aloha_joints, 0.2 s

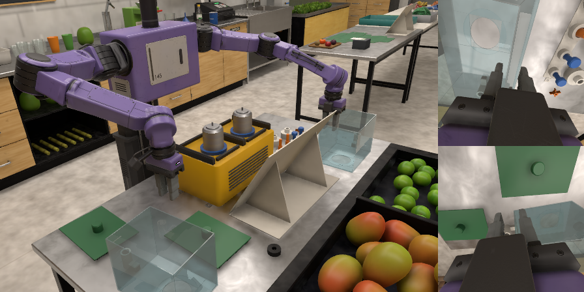R joints 118 68 43 107 -63 -80 -39, 466 -354 166, 0 1 -100, 100 9 0, 30. L joints 78 50 87 60 -64 -90 -53, 597 420 117, 0 0 -100, -100 -1 0, 30. Torso joints 788. Base. Camera 1118 -883 718, -58 68 -45, 77 64 -4
[1.356, 0.870, 1.516, 1.045, -1.119, -1.564, -0.917, 0.32, 2.068, 1.183, 0.749, 1.874, -1.094, -1.390, -0.673, 0.32, 0.788, 0.000, 0.000, 0.000]

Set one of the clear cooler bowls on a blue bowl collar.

[1.347, 0.867, 1.513, 1.039, -1.127, -1.547, -0.925, 0.32, 2.068, 1.183, 0.749, 1.874, -1.093, -1.390, -0.673, 0.32, 0.788, 0.000, 0.000, 0.000]
